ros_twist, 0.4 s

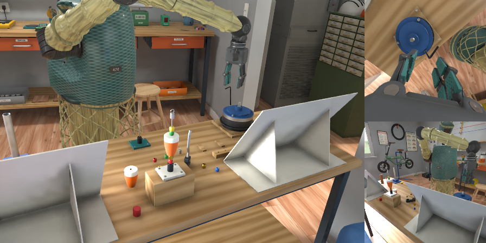R 606 365 191, 0 1 -100, -92 -39 -1, 47. Camera 1502 -578 613, -72 54 -44, 58 81 5

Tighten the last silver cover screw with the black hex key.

twist: {linear: {x: -0.001, y: -0.004, z: 0.020}, angular: {x: 0.00, y: -0.02, z: 2.04}}
gripper: {position: 0.067}
